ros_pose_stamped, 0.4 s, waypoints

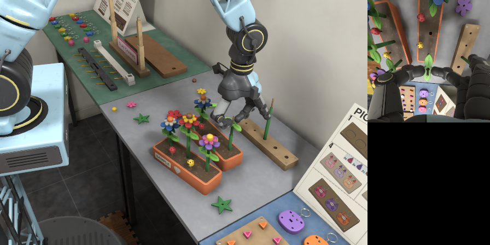R 629 -1 152, -1 0 -100, 94 34 -1, 12, tips 0 -20 158, 30 101 174, 0 15 160, -30 108 170. Camera 276 -736 794, 21 75 -63, 97 -25 2
pose: {position: {x: 0.6290, y: -0.0007, z: 0.1519}, orientation: {x: -0.573, y: -0.819, z: 0.005, w: 0.003}}
gripper: {position: 0.0122}
thumb: {thumb_x: 0.0000, thumb_y: -0.0205, thumb_z: 0.1578}
index: {index_x: 0.0303, index_y: 0.1009, index_z: 0.1735}
middle: {middle_x: 0.0000, middle_y: 0.0151, middle_z: 0.1598}
ring: {ring_x: -0.0303, ring_y: 0.1078, ring_z: 0.1704}

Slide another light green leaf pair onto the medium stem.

pose: {position: {x: 0.6290, y: -0.0002, z: 0.1186}, orientation: {x: -0.573, y: -0.820, z: 0.004, w: 0.002}}
gripper: {position: 0.0000}
thumb: {thumb_x: 0.0000, thumb_y: -0.0172, thumb_z: 0.1560}
index: {index_x: 0.0303, index_y: 0.1008, index_z: 0.1736}
middle: {middle_x: 0.0000, middle_y: 0.0105, middle_z: 0.1571}
ring: {ring_x: -0.0303, ring_y: 0.1114, ring_z: 0.1677}
